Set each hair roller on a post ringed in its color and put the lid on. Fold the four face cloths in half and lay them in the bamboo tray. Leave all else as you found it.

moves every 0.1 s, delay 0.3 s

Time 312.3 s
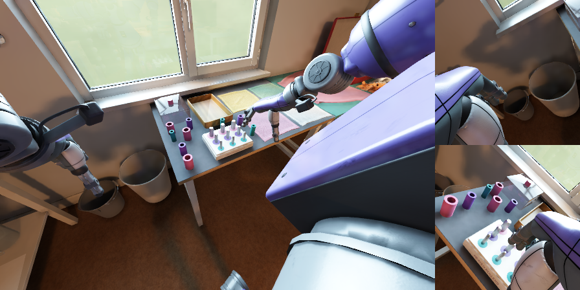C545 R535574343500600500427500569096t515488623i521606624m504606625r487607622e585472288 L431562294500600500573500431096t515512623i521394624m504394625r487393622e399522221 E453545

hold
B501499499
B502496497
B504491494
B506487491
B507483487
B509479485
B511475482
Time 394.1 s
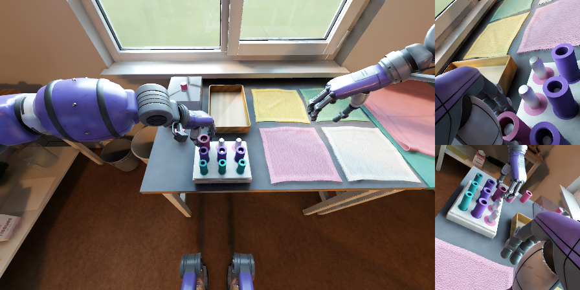C555 R577572327500600500402500521045t515517625i523577626m506577625r490540566e619532255 L488599327502600498427500431031t516477624i523431626m506432625r490457556e400538285 E500555

Lt500503500i500497500m500497500
Lt500506500i500492500m500493500r500501504
Lm500493500r500501505
Lr500501506
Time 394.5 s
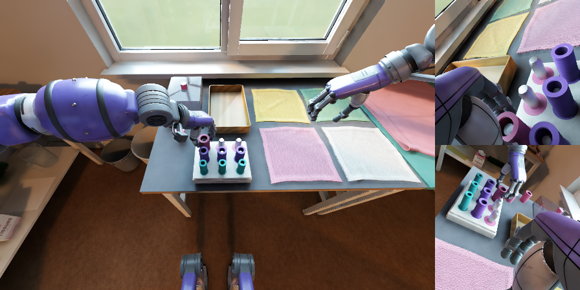C555 R577572327500600500402500521045t515517625i523577626m506577625r490540566e619532255 L488599327501600498427499431036t516480624i524429626m506429625r490457556e400538285 E500555

Lr500501505
Lt499500500r500501505
hold
hold
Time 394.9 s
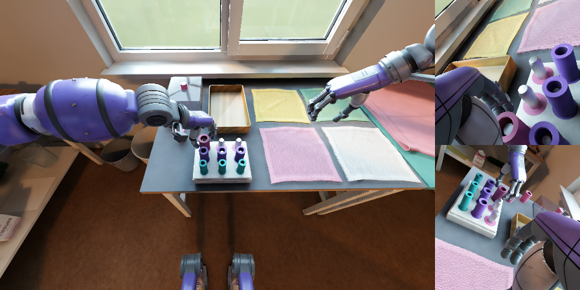C555 R577572327500600500402500521045t515517625i523577626m506577625r490540566e619532255 L488599327501600498427499431049t516485624i524421626m506422625r490458561e400538285 E500555

hold
L500496500t500502500i500498500m500497500
L500490500
L500482500e497488500
L498476502e497484500
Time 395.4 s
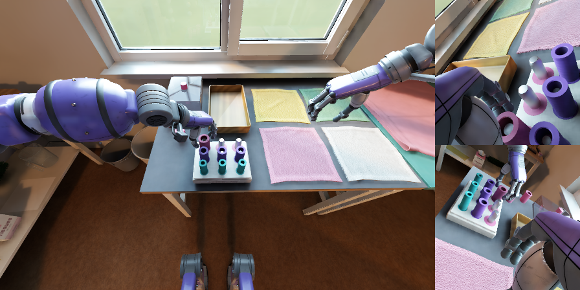C555 R577572327500600500402500521045t515517625i523577626m506577625r490540566e619532255 L488599327501600498427499431049t515485624i524421626m506421625r490459566e400538285 E500555

L489474507500501500500
L480477514500503500500
L471485521501505500500
L465495525501506501500
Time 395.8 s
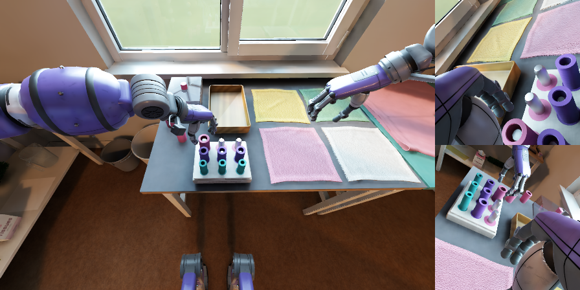C555 R577572327500600500402500521045t515517625i523577626m506577625r490540566e619532255 L488592328502600498427500431053t515487624i524419626m506419625r490459566e400534285 E500555

L464500525501506501500
L464502525501505500500
L470511521501504500500
L479520515501504501500
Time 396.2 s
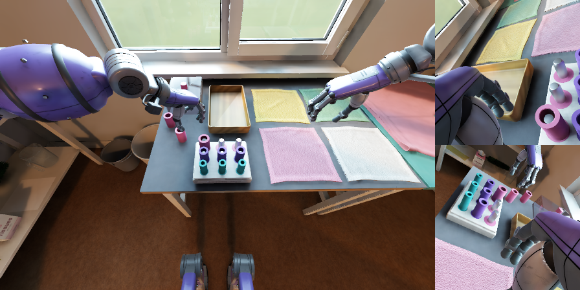C555 R577572327500600500402500521045t515517625i523577626m506577625r490540566e619532255 L478586334501600499424500435053t515487624i524419626m506419625r490459566e395530280 E500555

L489525508e501507500
L497525502
L500524500
L500524500
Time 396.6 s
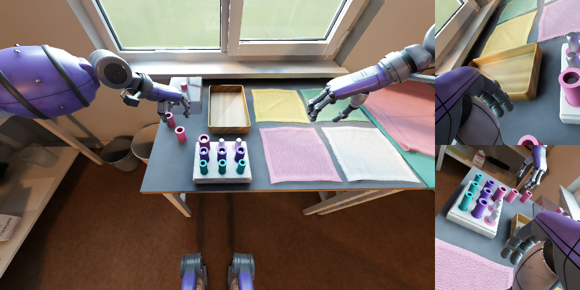C555 R577572327500600500402500521045t515517625i523577626m506577625r490540566e619532255 L463590345501600500419500442053t515487624i524419626m506419625r490459566e393532278 E500555

L500524500
L500523500
L500517500
L500512499
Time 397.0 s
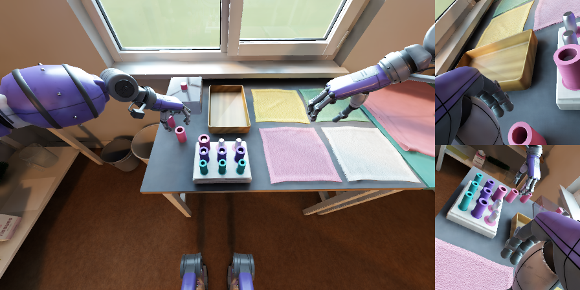C555 R577572327500600500402500521045t515517625i523577626m506577625r490540566e619532255 L462601346500600500418500442053t515487624i524419626m506419625r490459566e394536279 E500555

L500506500
hold
hold
hold
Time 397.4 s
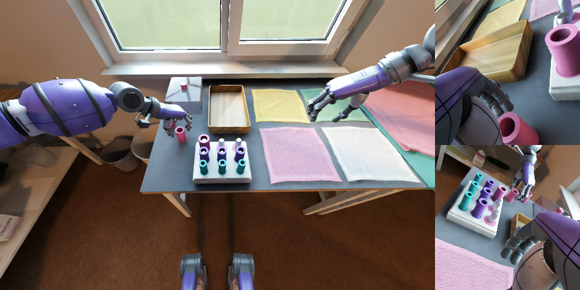C555 R577572327500600500402500521045t515517625i523577626m506577625r490540566e619532255 L462608346500600500418500442053t515487624i524419626m506419625r490459566e395540279 E500555

Lt500494500i500505500m500505500
hold
Li500505500m500505500
Lt500496500i500506500m500505500
Lt500496500i500506500m500505500
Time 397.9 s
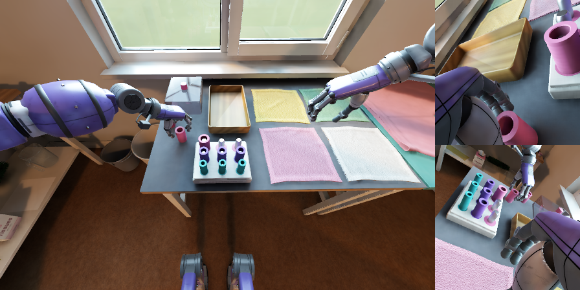C555 R577572327500600500402500521045t515517625i523577626m506577625r490540566e619532255 L462609346500600500418500442048t515484624i524422626m506421625r490459566e395540279 E500555

Lt500496500i500506500m500505500
Lt500496500i500507500m500505500
Lt500501500i500502500m500505500
Lt500501500i500501499m500505500
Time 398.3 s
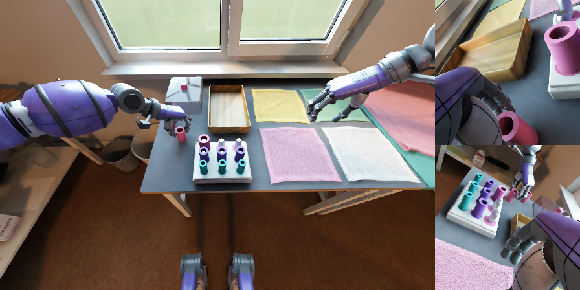C555 R577572327500600500402500521045t515517625i523577626m506577625r490540566e619532255 L462609346500600500418500442036t515479624i524429626m506428625r490459566e395540279 E500555

Lt500497500i500504499m501500500
Lt501491499i499506499m500501499
Lt501488498i499507499m500502499r500500497
hold
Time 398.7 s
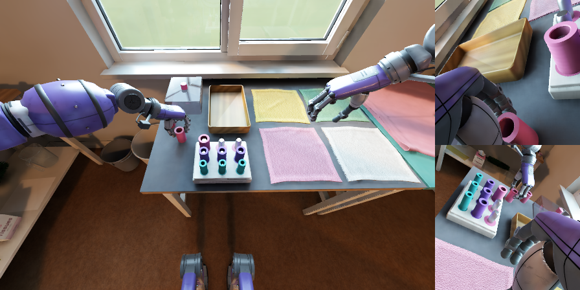C555 R577572327500600500402500521045t515517625i523577626m506577625r490540566e619532255 L462609346500600500418500442033t515481625i524431626m506433626r490459566e395540279 E500555

Lm500503499r500500497
Lr500500497
hold
Lr500500497
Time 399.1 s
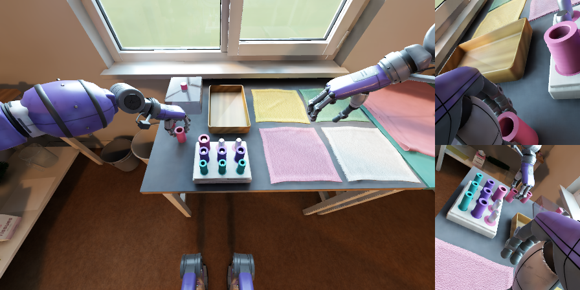C555 R577572327500600500402500521045t515517625i523577626m506577625r490540566e619532255 L462609346500600500418500442031t515478625i524432626m506432625r490459563e395540279 E500555

L500498500
L500494500r500499497
L500486500
L500478500e497488500
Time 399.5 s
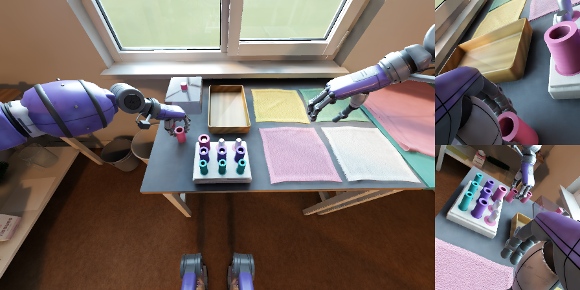C555 R577572327500600500402500521045t515517625i523577626m506577625r490540566e619532255 L462609346500600500418500442031t515478625i524432626m506432625r490459559e395540279 E500555

L500470500i499507498r500499499e496483500
L500463500
L502459499
L506458498
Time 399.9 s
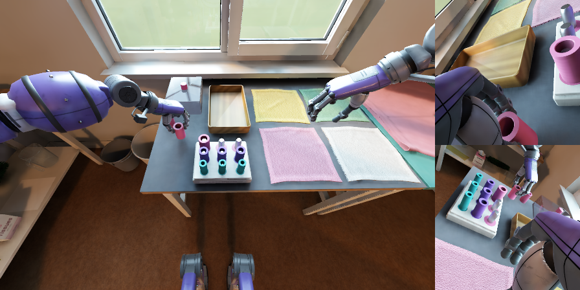C555 R577572327500600500402500521045t515517625i523577626m506577625r490540566e619532255 L462602346500600500418500442031t515478625i524432626m506432625r490458557e394537279 E500555

L516465494500498500500
L529479488499497500500
L538490484500496500500t502489498i499508499m500504499e511492512
L541497483500496500500t502488498e515494515
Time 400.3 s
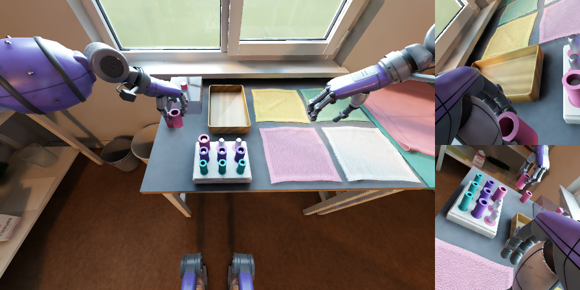C555 R577572327500600500402500521045t515517625i523577626m506577625r490540566e619532255 L464584345500600501419500442031t515478625i524432626m506432625r490457556e393530278 E500555

L542500482500496499500t502487497i499509498m500505498e517497516
L541500482500496499500r500499499
L541500482500496500500
L540500483500496500500m500504499
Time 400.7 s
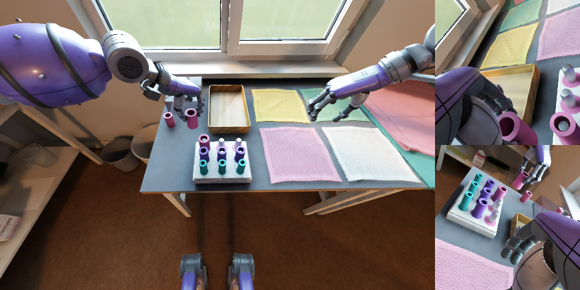C555 R577572327500600500402500521045t515517625i523577626m506577625r490540566e619532255 L481580338500600500422500437031t515478625i524432626m506432625r490457556e397526283 E500555

L534503486500497499500
L524509490500498499500
L513513494
L505512498e504505502
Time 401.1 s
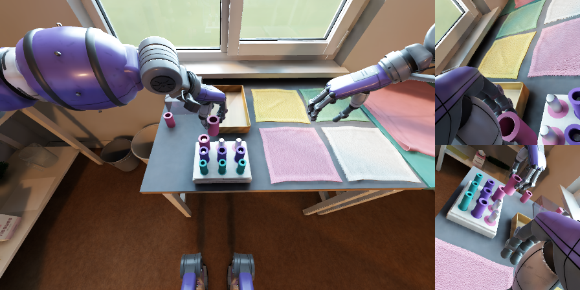C555 R577572327500600500402500521045t515517625i523577626m506577625r490540566e619532255 L499580330500600500426501432030t515478624i524433626m506433625r490456556e407527291 E500555

L501508499e503501501
L499503500
L499501500
hold
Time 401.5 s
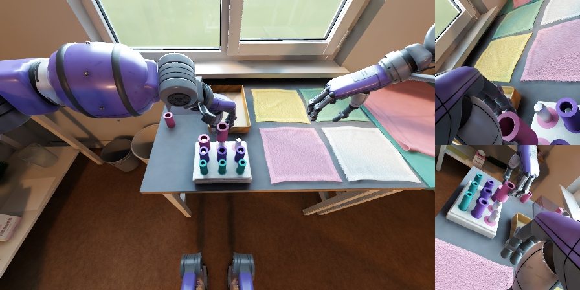C555 R577572327500600500402500521045t515517625i523577626m506577625r490540566e619532255 L504585328501600500427501432030t515478624i524433626m506432625r490456555e412530294 E500555

hold
L500501500
L500502501499500499500
L500503501498500499500
L500504501498500499500
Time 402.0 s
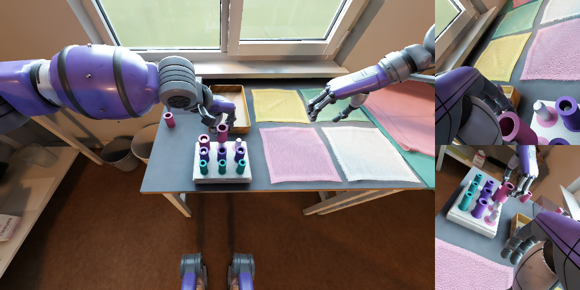C555 R577572327500600500402500521045t515517625i523577626m506577625r490540566e619532255 L503586328501600500427501432030t515478624i524433626m506432625r490456555e412530294 E500555

L500506500
L500508500
L500508500
L500508500
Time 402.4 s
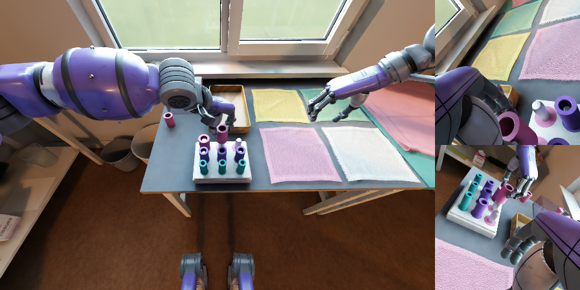C555 R577572327500600500402500521045t515517625i523577626m506577625r490540566e619532255 L504587328502600498427500432030t515478624i524433626m506432625r490456555e412531294 E500555

L500511500
L500513500
L500514500
L499514500
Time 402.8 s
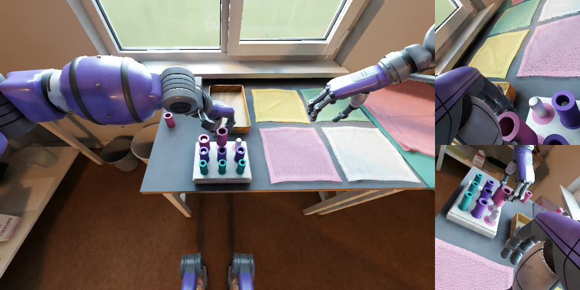C555 R577572327500600500402500521045t515517625i523577626m506577625r490540566e619532255 L503590328502600498427500432030t515478624i524433626m506432625r490456555e412533293 E500555

L499513500
L500510500
hold
hold
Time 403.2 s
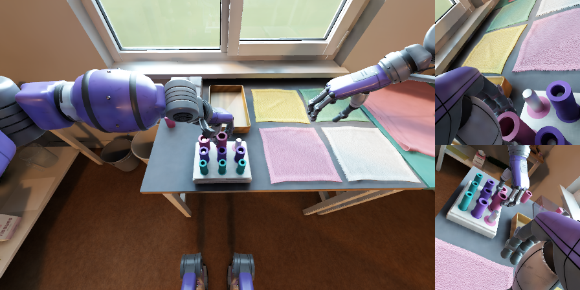C555 R577572327500600500402500521045t515517625i523577626m506577625r490540566e619532255 L503597328502600498427500432030t515478624i524433626m506432625r490456555e412537293 E500555

L500500500
hold
Lt502490498i499507498m500503499
Lt500497500i500502500m500501500
Lt500501500i500499500m500499500
Lt500501500i500499500
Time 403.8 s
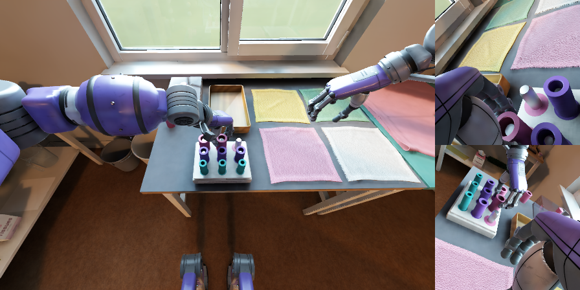C555 R577572327500600500402500521045t515517625i523577626m506577625r490540566e619532255 L503599328502600498427500432031t515478624i524433626m506432625r490456555e412538293 E500555

Lt500501500i500498500m500498500
Lt500502500i500498500m500497500
Lt500505500i500493500m500494500r500501502
Lt500507500i499490499m500492500r500501505
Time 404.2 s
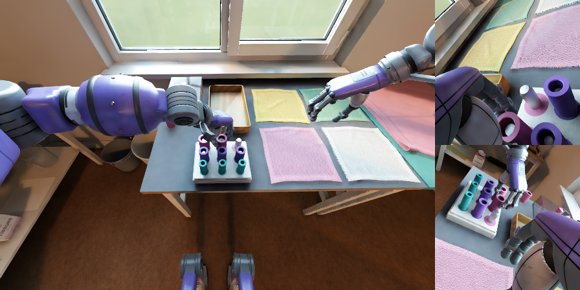C555 R577572327500600500402500521045t515517625i523577626m506577625r490540566e619532255 L503599328502600498427500432034t515480625i525431626m506431625r490456555e412538293 E500555

Lt500504500i499493499m500493500r500501505
Lt500501500r500501505
Lr500501505
Lr500502504
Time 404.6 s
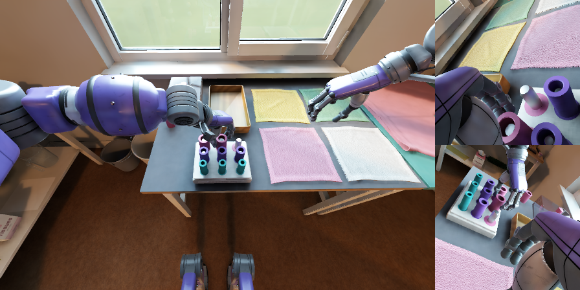C555 R577572327500600500402500521045t515517625i523577626m506577625r490540566e619532255 L503599328502600498427500432048t515486625i524422626m506424625r490458559e412538293 E500555

Lr500501503
hold
hold
L500495500t500502500i500498500m500498500
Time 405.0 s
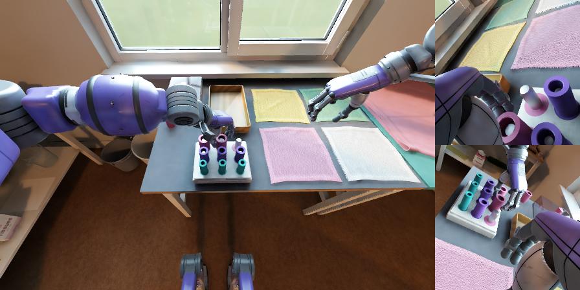C555 R577572327500600500402500521045t515517625i523577626m506577625r490540566e619532255 L503599328502600498427500432050t515486625i524421625m506421625r490459564e412538293 E500555

L500489500
L500481500i500498500m500498500e497486501
L497475501e495483500
L487474509500503500500e490483496
L476478516500507500500e483483491
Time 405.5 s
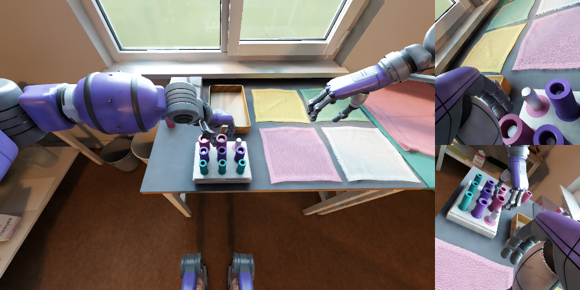C555 R577572327500600500402500521045t515517625i523577626m506577625r490540566e619532255 L503598328502600498427500432051t515487625i524420625m506420625r490459566e412537293 E500555

L467487522500510500500
L462496525500511500500
L460500527501512500500
L459501527501512500500
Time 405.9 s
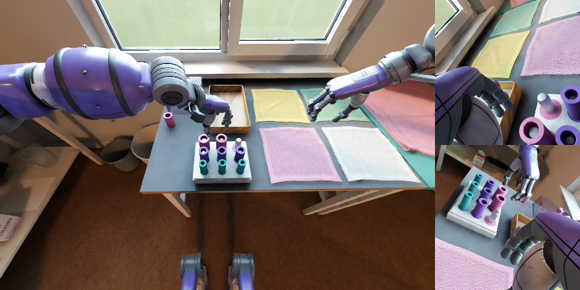C555 R577572327500600500402500521045t515517625i523577626m506577625r490540566e619532255 L500588331502600498425501434054t515487625i524419625m506419625r490459566e408530291 E500555

L460501527501512501500
L460500526501512501500
L461500525500512501500
L460500526501512501500e506503505
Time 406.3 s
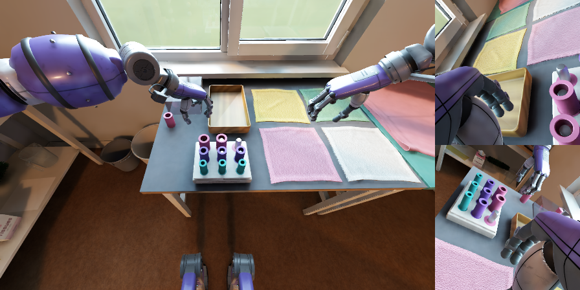C555 R577572327500600500402500521045t515517625i523577626m506577625r490540566e619532255 L483585342502600499415501448054t515487625i524419625m506419625r490459566e401530286 E500555

L461501526501512501500e510502507
L462502526501511501500e516503512
L465509524501510501500
L472516519501508501500
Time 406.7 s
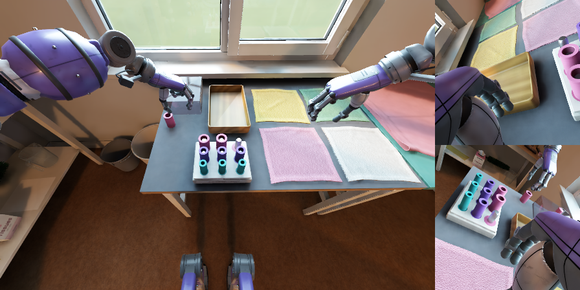C555 R577572327500600500402500521045t515517625i523577626m506577625r490540566e619532255 L463586355501600499406501466054t515487625i524419625m506419625r490459566e402532287 E500555

L483523511500505501500
L494525504
L499526501
L500526501
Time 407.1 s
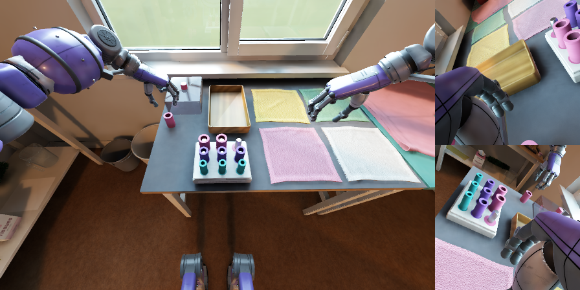C555 R577572327500600500402500521045t515517625i523577626m506577625r490540566e619532255 L449589365501600500402501480054t515488625i524419625m506419625r490459566e410535292 E500555

L500524501
L500523500
L500519500
L500513500
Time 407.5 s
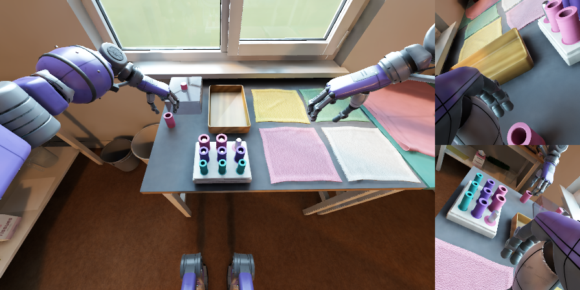C555 R577572327500600500402500521045t515517625i523577626m506577625r490540566e619532255 L447601366501600500402501482054t515487625i524419625m506419625r490459566e415541294 E500555

L500506500
L500502500
hold
hold
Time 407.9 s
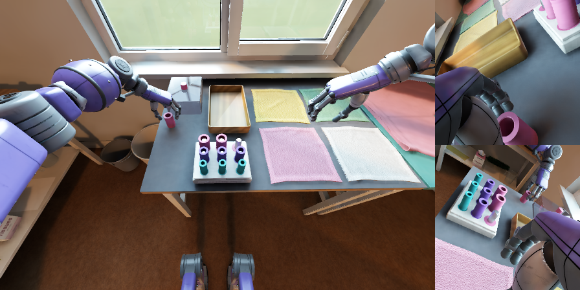C555 R577572327500600500402500521045t515517625i523577626m506577625r490540566e619532255 L447609366500600500402500482054t515487625i524419625m506419625r490459566e418545294 E500555

Lt500495500i500505500m500505500
hold
Lt500495500i500505500m500505500
Lt500495500i500505500m500505500
Li500505500m500505500
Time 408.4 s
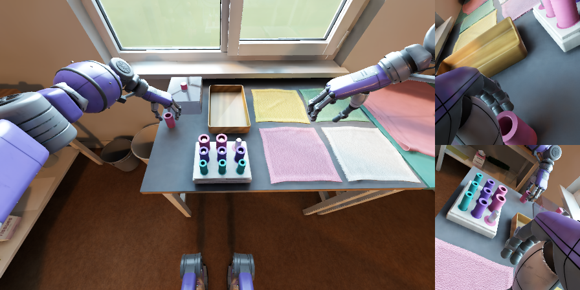C555 R577572327500600500402500521045t515517625i523577626m506577625r490540566e619532255 L447609366500600500402500482049t515485625i524421625m506421625r490459566e418545294 E500555

Lt500496500i500505500m500505500
Lt500495500i500505500m500505500
Lt500495500i500505500m500505500
Lt500500499i500502500m500500499
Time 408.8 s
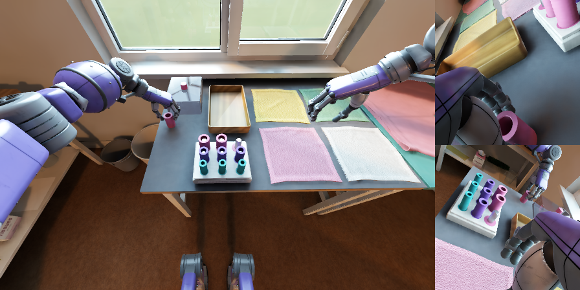C555 R577572327500600500402500521045t515517625i523577626m506577625r490540566e619532255 L447609366500600500402500482037t515480625i524428625m506428625r490459566e418545294 E500555

Lt500495499m500502499
Lt501490498i499503499m500504499r500500498
Lt501486498i499505499m500506499r500500497
Lt501488497m500506498r500500497
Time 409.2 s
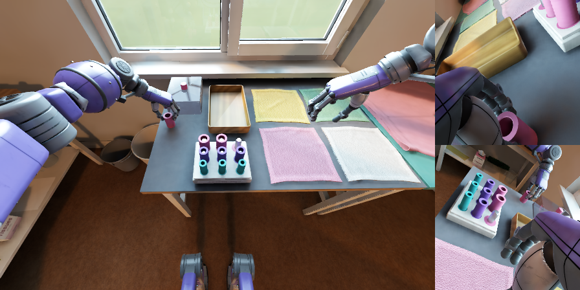C555 R577572327500600500402500521045t515517625i523577626m506577625r490540566e619532255 L447609366500600500402500482033t515479625i524431626m506430625r490459566e418545294 E500555

Lt501488498i499506499m500507498r500500497
Lr500500497
Lr500500497
hold
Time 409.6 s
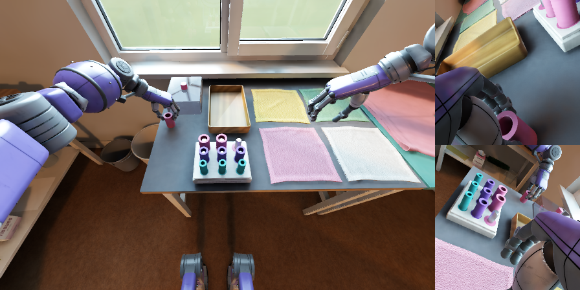C555 R577572327500600500402500521045t515517625i523577626m506577625r490540566e619532255 L447609366500600500402500482031t515477624i524431625m506430625r490459563e418545294 E500555

L500497500r500499497
L500493500
L500485500
L500477500r500499498e490486498
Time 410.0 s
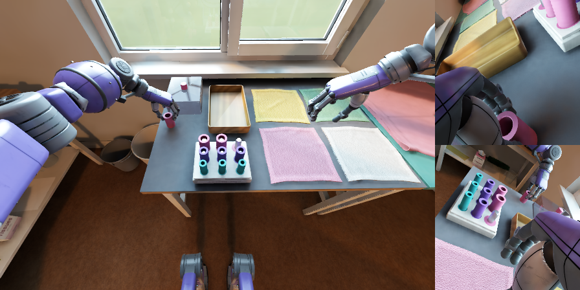C555 R577572327500600500402500521045t515517625i523577626m506577625r490540566e619532255 L447609366500600500402500482031t515477625i524431626m506431625r490459559e418545294 E500555

L500467500e488481498
L500460500e490481498
L503456498e489480496
L509458494500498500500e485479493
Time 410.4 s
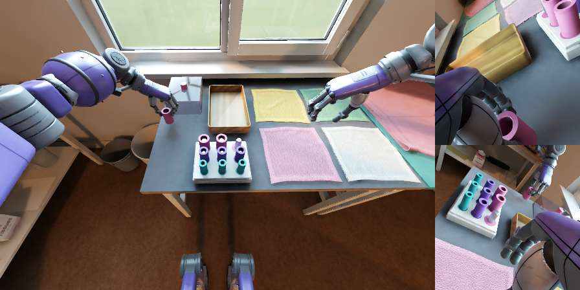C555 R577572327500600500402500521045t515517625i523577626m506577625r490540566e619532255 L447603366500600500402500482031t515477625i524431626m506431625r490458557e415541294 E500555

L520468489500495500500
L532482483500493499500
L540493479500491499500
L542498477500490499500
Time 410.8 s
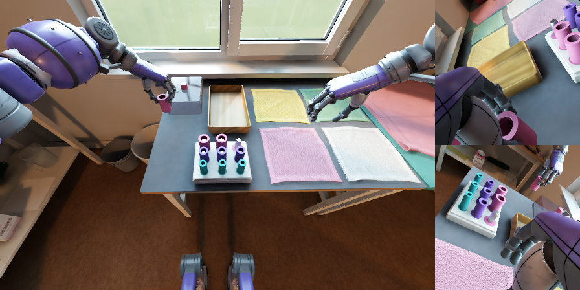C555 R577572327500600500402500521045t515517625i523577626m506577625r490540566e619532255 L450583364500600500402500479031t515477625i524431626m506431625r490458556e409533292 E500555

L543500477499490499500e496493498
L543500477499490499500e500491501
L542500478500491499500e503492503
L542500478500491499500
